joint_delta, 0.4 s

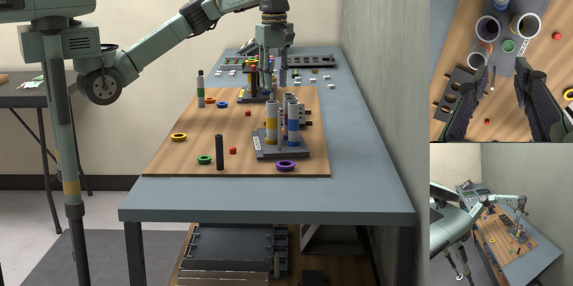R joints -7 118 80 82 62 103 6, 623 -338 174, -1 0 -100, -100 -4 1, 36. Torso joints 572. Base. Camera -38 -1692 502, 32 89 -31, 93 -35 -5

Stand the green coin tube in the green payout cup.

R501500500500500500500500 B462443550
